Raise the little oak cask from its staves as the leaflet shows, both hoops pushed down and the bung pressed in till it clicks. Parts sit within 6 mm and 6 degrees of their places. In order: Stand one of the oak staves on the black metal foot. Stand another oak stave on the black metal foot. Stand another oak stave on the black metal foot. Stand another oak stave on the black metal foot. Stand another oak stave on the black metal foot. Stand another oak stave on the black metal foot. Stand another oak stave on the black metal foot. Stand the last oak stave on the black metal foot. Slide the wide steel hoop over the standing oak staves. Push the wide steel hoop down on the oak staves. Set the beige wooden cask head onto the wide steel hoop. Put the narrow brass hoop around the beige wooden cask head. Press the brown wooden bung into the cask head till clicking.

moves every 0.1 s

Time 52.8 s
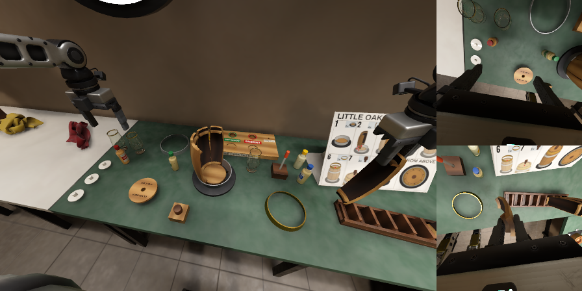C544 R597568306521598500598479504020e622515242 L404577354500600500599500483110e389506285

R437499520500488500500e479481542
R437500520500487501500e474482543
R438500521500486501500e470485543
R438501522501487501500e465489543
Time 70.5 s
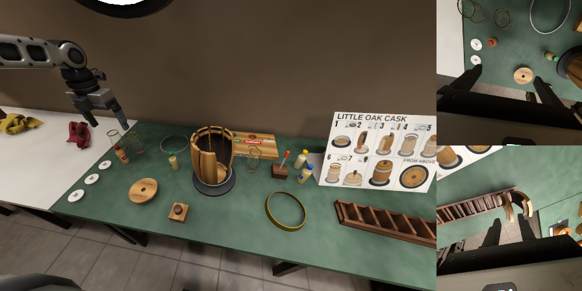C544 R680577281520598494594479473036e627526226 L404577354500600500599500483110e389506285

hold
hold
R500500501
hold
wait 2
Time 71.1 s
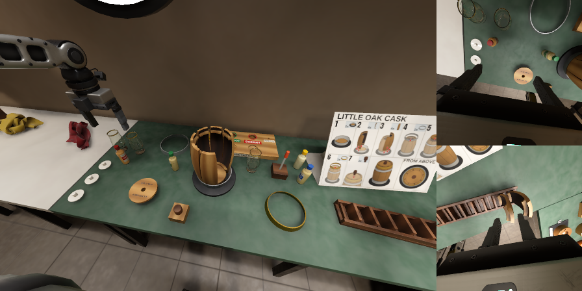C544 R680577282520598494594479473036e627526226 L404577354500600500599500483110e389506285

R501507499
R503514499
R504520498
R505522499
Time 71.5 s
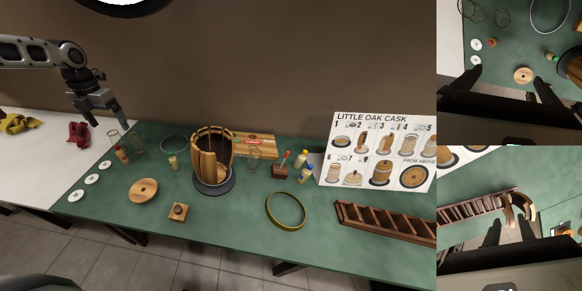C544 R681583281520598494594479473036e627527227 L404577354500600500599500483110e389506285

R504520499
R503516499
R502509499
hold
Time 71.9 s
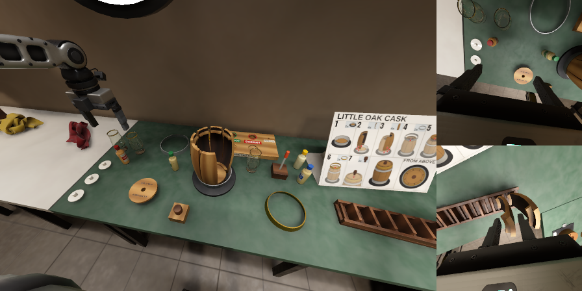C544 R682589281520598494594479473036e627528228 L404577354500600500599500483110e389506285

hold
R500499501501500499464
hold
R500500500500501500500
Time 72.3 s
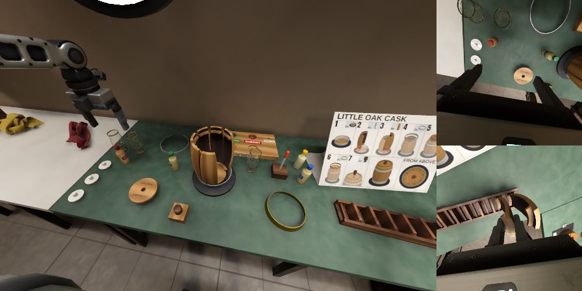C544 R682589281521598495594479473020e627528227 L404577354500600500599500483110e389506285

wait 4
R500500499
hold
hold
hold
